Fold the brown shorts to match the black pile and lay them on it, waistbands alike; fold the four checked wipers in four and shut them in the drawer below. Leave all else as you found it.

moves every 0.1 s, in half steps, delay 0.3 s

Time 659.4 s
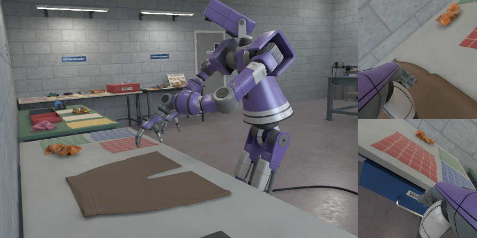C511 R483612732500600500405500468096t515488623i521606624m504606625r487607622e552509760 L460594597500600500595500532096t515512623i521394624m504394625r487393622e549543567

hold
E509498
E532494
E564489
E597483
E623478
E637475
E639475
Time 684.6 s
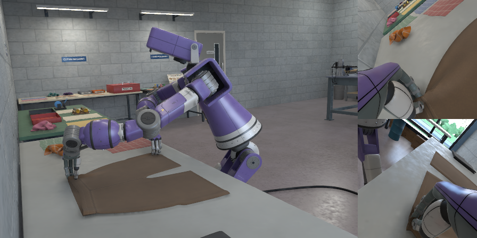C511 R466613616500600500548500412000t515546620i520559625m503557624r488555622e461550707 L385613540496600498548500412001t516458621i520441625m505442624r488445622e467558530

Rt503523488 Lt503475488i501520492m500509496r500501500
Rm501492496
Ri500479491 Lt502474487r500501500
Rt504524487 Li501521492m501509496r500501500
Rm500491496
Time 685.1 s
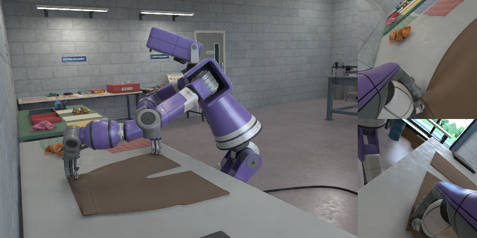C511 R466613616500600500548500412000t515546621i520559625m504556624r488553622e461550707 L385613540496600498548500412001t516458622i518441625m504443624r488446622e467558530

hold
Li504521491m501509496r500501500
Lt504474486
R500504500 L500508498
R502496498 L502504498
R502486496 L502498498
R504474492 L502492496
R505466488 L502486496m501509496
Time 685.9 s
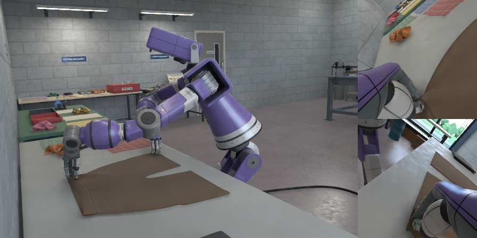C511 R466613616500600500548500412000t515546621i518559625m504556624r488553622e461550707 L385613540496600498548500412000t516458622i517442625m504443625r488448622e467558530

R507460486 L502480496t503473486
R509460487 L502480496
R509462487 L502480496
R509462485 L502480494i503522491m500510496r500501500
R509464483 L502480494
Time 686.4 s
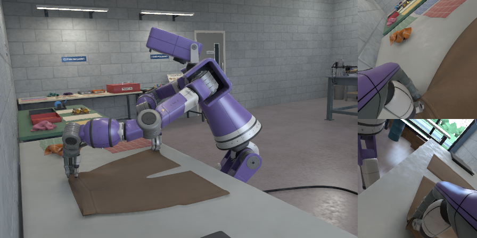C511 R467604613500600500548500412000t515546621i518559625m504556624r488553622e459547705 L386610539496600498548500412000t516458622i517442625m504443625r488448622e468558528

R509464483 L502482496
R511464481e485482485 L502484496t503472486
R511466481e483480481 L502484494
R511468479e483482479 L502482494r500501500
R513470479 L502484494i504522491m501510495
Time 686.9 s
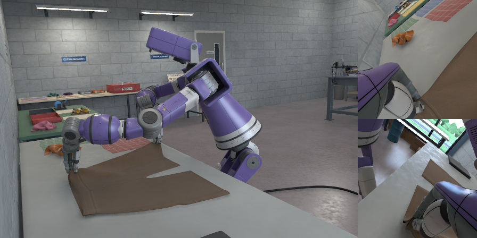C511 R470594609500600500548500412000t515546621i518559625m504556624r488553622e455543702 L387604538496600498548500412000t516458622i516442625m503444625r488449622e469557526

R513468477 L502484494
R513468477 L504486492
R514470475 L504484492t503471485i503523490
R514470473 L504484492
R516472471 L504486492
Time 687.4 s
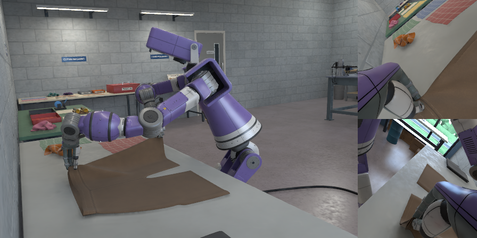C511 R473585603500600501548500412000t515546621i518559625m504556624r488553622e451539695 L387600536496600498548500412000t517458623i517442626m503444625r488450622e470556524

R516472471 L504488492
R516472471 L504488492r500501500
R516474471 L505488490
R516476471 L505488490
R516480473 L504490492
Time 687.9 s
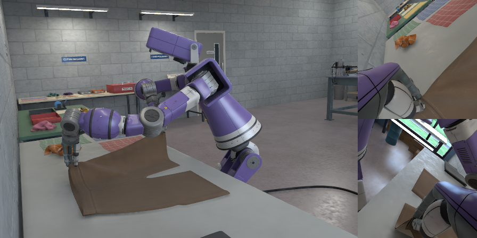C511 R477577595500600501548500412000t515546621i518559625m504556624r488553622e446535686 L389596534496600498548500412000t518458623i519442626m503445625r488450622e471555522

R513486479 L502492494
R509490487 L502494496
R502496494
R500498498
R500500500
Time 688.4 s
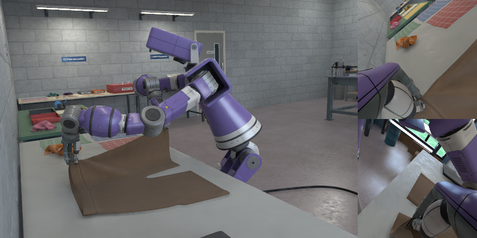C511 R481572588500600501548500412000t515546621i518559625m504556624r488553622e444532678 L390593532496600498548500412000t518458623i519442626m503445625r488451622e472554520

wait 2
R500494498498500500500
R500484496494500498500
R500476494492500498500
R502472492490500495500e502490502
R503468490490500493500
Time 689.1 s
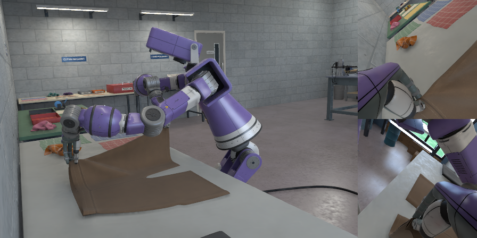C511 R481571587501600499548499412000t515546621i518559625m504556624r488553622e444532678 L390593532497600498548500412000t518458623i519442626m503445625r488451622e472554520

R503464490488500493500
R503466490488500495500
R503470490490500495500
R500476492492500496500
R500482496494500498500
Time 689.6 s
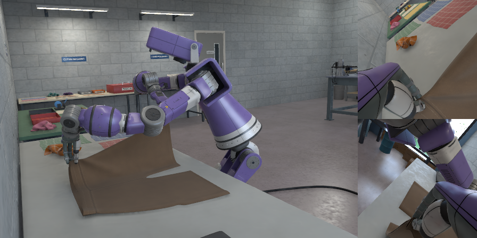C511 R482562585505599490548488413000t515546621i518559625m504556624r488553622e444530679 L390593532497600498548500412000t518458623i519442626m503445625r488451622e472554520

R502490498
hold
hold
hold
hold
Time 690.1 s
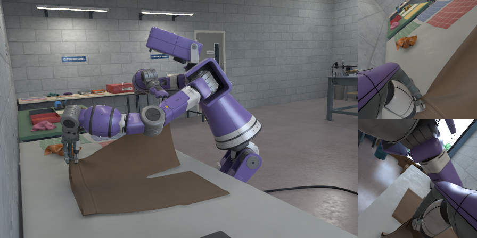C511 R482557583508599485547483413000t515546621i518559625m504556624r488553622e444530679 L390593532497600498548500412000t518458623i519442626m503445625r488451622e472554520

hold
B499503500
B496507500
B494513500
R502498498 B491518500
B489523500
B487527500
B486530500
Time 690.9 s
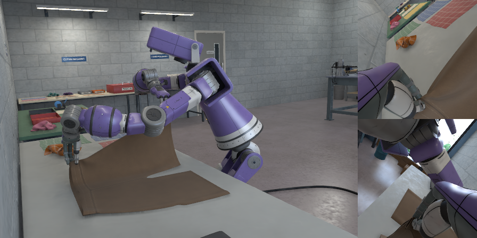C511 R485557579508599485547483414000t515546621i518559625m504556624r488553622e447530674 L392593528497600498548500412000t518458623i519442626m503445625r488451622e474554516

B485532500
B484535500
B483536500
B483537500
B483536500
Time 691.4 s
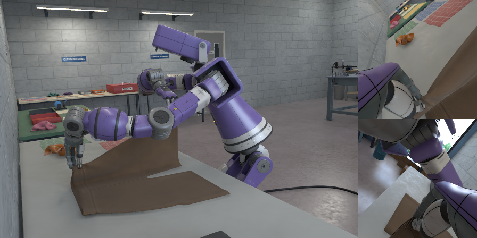C511 R493557564508599485547483413000t515546621i518559625m504556624r488553622e456530658 L400593513497600498548500412000t518458623i519442626m503445625r488451622e483554500

B484534500
B484533500
B486529500
B488526500
B490522500
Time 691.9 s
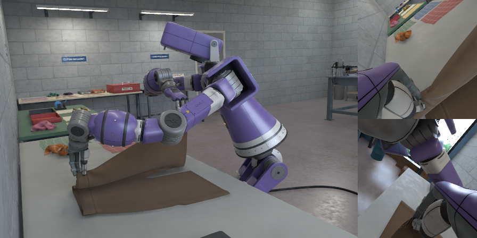C511 R503557545508599485547483413000t515546621i518559625m504556624r488553622e466530639 L411593494497600498548500412000t518458623i519442626m503445625r488451622e493554481

B492518500
B494513500
B496508500
hold
hold
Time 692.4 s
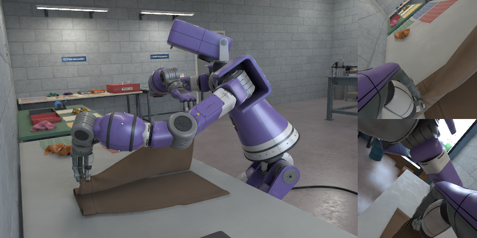C511 R510557533507599485547483413000t515546621i518559625m504556624r488553622e472530628 L418593482496600498548500412000t518458623i519442626m503445625r488451622e499554470

hold
R500500500
hold
hold
hold
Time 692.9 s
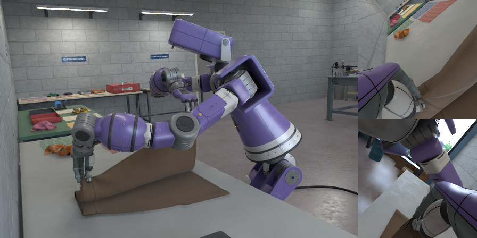C511 R510557532508599485547483413000t515546621i518559625m504556624r488553622e473530628 L418593481497600498548500412000t518458623i519442626m503445625r488451622e500554469

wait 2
R504504494 L500502498
R509510487502500500500 L502502496
R511516479 L502504496
R514518475502500502500 L502506494
R516522471504500502500 L502508494
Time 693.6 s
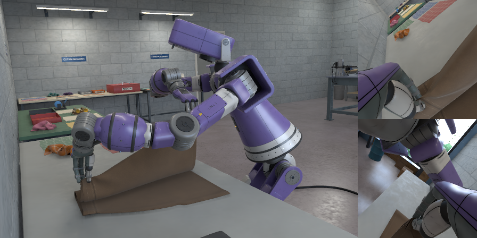C511 R511558531508599485547483413000t515546621i518559625m504556624r488553622e472531626 L418593481497600498548500412000t518458623i519442626m503445625r488451622e500554469

R516526469504500502500 L504508492m501509496
R516528469502500502500 L504508492
R516526471502500502500 L502508492
R516528473504500502500 L502508494
R516530473504500502500 L504508494i500524490
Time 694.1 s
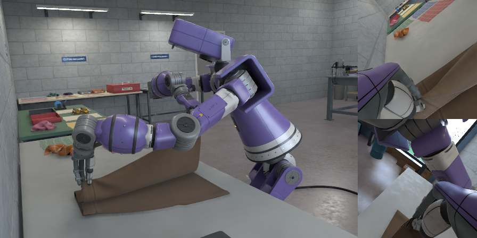C511 R515564523506599488548487413000t515546621i518559625m504556624r488553622e471532616 L419595479497600498548500412000t519458623i519442626m503446625r488451622e501554468

R516530473 L504510492
R514530473502500502500 L502510492
R514532475504500502500 L502510494t499470484m501507496r500501500
R514532475504500502500 L504510494
R514532475504500502500e506504466 L504510494
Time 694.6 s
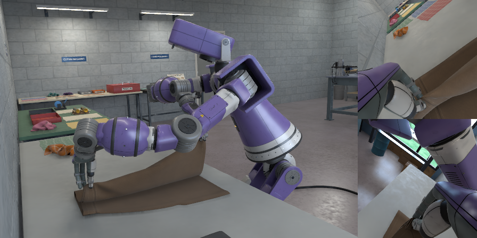C511 R519572516505600491548490413000t515546621i518559625m504556624r488553622e472535606 L420597477496600498548500412000t521458623i523442626m504448624r488451622e502555468

R514534475504500502500 L502510494m501507497
R511534477 L502512494i496524489
R513536479502500502500e512532471 L502512494
R511536479504500504500e516546471 L502510494
R511538479504500504500e522554471 L502510494
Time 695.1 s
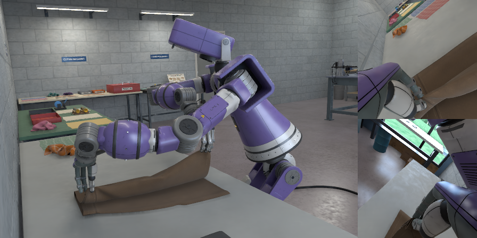C511 R523582509503600495548495413000t515546621i518559625m504556624r488553622e474538596 L421600475497600498548500412000t521458623i523442626m504449624r488452622e502556468

R511536481504500502500e523552477 L502510494
R511538483504502502500e525552480 L504514496
R509538485e525552486 L504514496
R509540487e527554490 L502512494
R507540486e528550494 L502512494
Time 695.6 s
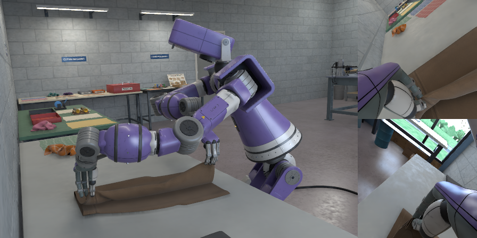C511 R526592503501600499548499412000t515546621i518559625m504556624r488553622e479551590 L422603474496600498548500412000t521458623i522442626m505450624r488452622e503557468

R507540488e524540494 L502512496
R507538490e524538496 L502512496
R506536492e528544498 L502514496
R504528494500500500500e526536500 L500510496
R502522496e520526499 L500508496
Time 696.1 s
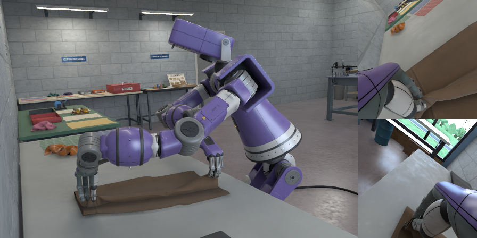C511 R528603500500600500548500412000t515546621i518559625m504556624r488553622e486564588 L423607472497600498548500412000t521458623i522442626m505450624r488452622e503558468

R502512498e510514499
Re504504500
hold
R498500500
hold
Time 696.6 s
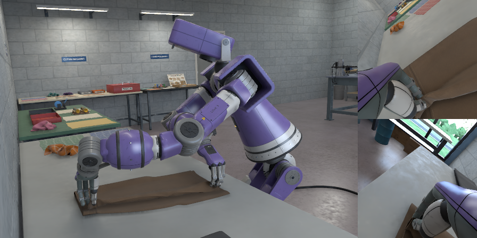C511 R529609499500600500548500412000t515546621i518559625m504556624r488553622e491570588 L423609472497600498548500412000t521458623i522442626m505450624r488452622e503558468

hold
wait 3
L502500500504500504500
L502498498508498506500
R500500498 L502498496511498511500
L502498496515498513500
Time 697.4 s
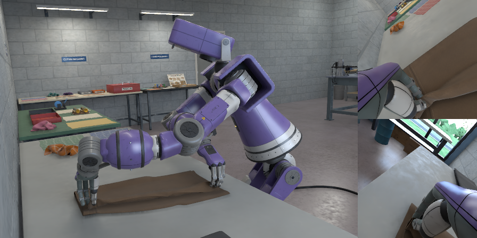C511 R529608499500600500548500412000t515546621i518559625m504556624r488553622e491570588 L423609472496600498548500412000t521458623i522442626m505450624r488452622e504558468

L504498494517496515500
L506500492517496517500
L507500490517498517500
L507500490519498517500
L507502490519496517500
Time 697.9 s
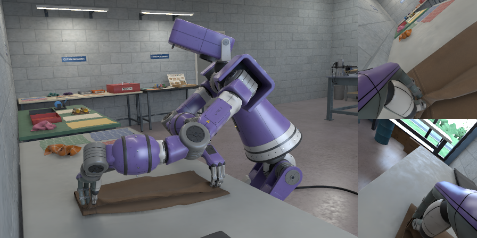C511 R529608498500600500548500412000t515546621i518559625m504556624r488553622e491570588 L423608471484598511549517414000t521457623i522442626m505449624r488452622e509562465

L507502490519496517500
L509502489519498517500t498478490i498520492m500504498r500498500
L509504489517498517500t496493498i499509497m500498500r499494500
L509506485511500515500t494509501i499498499m499490501r500488500
L511504483503500510500t494506501i499502499m500494501r500493500
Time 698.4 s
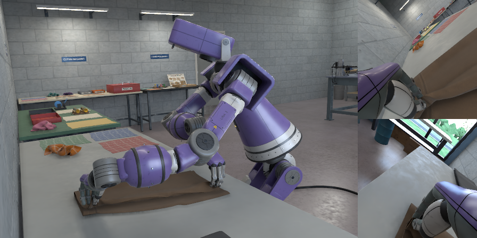C511 R529608498500600500548500412000t515546621i518559625m504556624r488553622e491570588 L425608469468591527547540421000t521457623i522442627m505449624r488452622e514567465

L511502483500500506500t495511501i499496499m500491501r500492500
L513502481t498505500i500498499m500497500r500497500
L511500483t500507500i500493500m500493500r500493500
L511500483t501501500i500498500m500499500r500498500
L511498485498500498500t501505500i500494500m500495500r500494500
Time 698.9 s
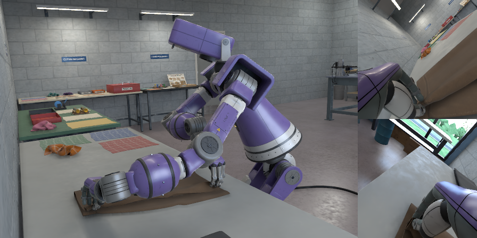C511 R529608498500600500548500412000t515546621i518559625m504556624r488553622e491570588 L427609465459585532542549424012t515467624i521440625m504439625r487440622e516568464

L513496485494500496500t500502500i500498500m500498500r500498500
L513496487492498496500t500504500i500496500m500496500r500496500
L513494487492498496500
L513490487494498496500t500503500i500497500m500498500r500497500
L513488489494498494500m500498500
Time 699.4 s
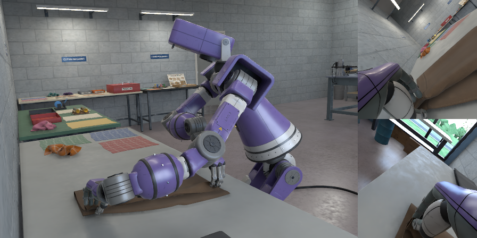C511 R529608498500600500548500412000t515546621i518559625m504556624r488553622e491570588 L431608460461587530543546423024t515473624i521434625m504434625r488433622e519567462

L513490489494500494500
L513490491494500496500t500501500
L508490495494500498500
L506492494496498498500
L504496496
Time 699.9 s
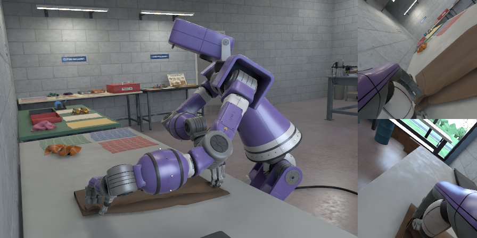C511 R529608498500600500548500412000t515546621i518559625m504556624r488553622e491570588 L434606457465590524546539421030t515476624i521431625m504430625r487430622e523566458

hold
hold
hold
L504494504496500498500t500502500i500498500m500498500r500498500
L507488508494502494500t500503500i500497500m500497500r500497500
L513484513491502489500t500505500i500495500m500496500r500495500
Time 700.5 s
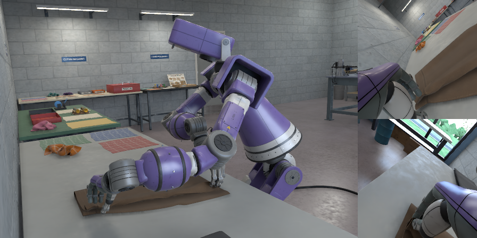C511 R529608498500600500548500412000t515546621i518559625m504556624r488553622e491570588 L435604456465591522548537420030t515476624i521431625m504430625r487430622e525566457

L517482515487500487500t500502500i500498500m500498500r500498500
L521480519487500487500t500506500i500495500m500494500r500494500e525484478
L521478521485500485500t500502500i500498500m500498500r500498500
L519480523485500485500t500507500i500493500m500493500r500493500
L519484523485502485500t500502500i500498500m500498500r500498500
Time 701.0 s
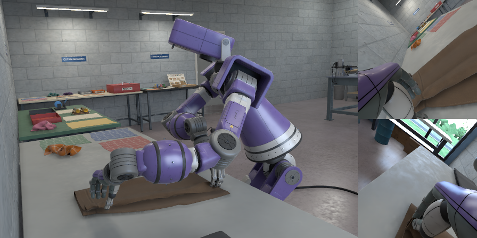C511 R529608498500600500548500412000t515546621i518559625m504556624r488553622e491570588 L439601458473595514550526417039t515480624i521426625m504426625r487426622e530564454

L519488523487502485500t501507500i500494500m500494500r500494500
L519486523485500485500t501502500i500498500m500499500r500499500
L518490525485500483500t500507500i500493500m500494500r500494500
L516494525485500483500t500502500i500498500m500498500r500498500
L516498527487502485500t500507500i500494500m500493500r500493500
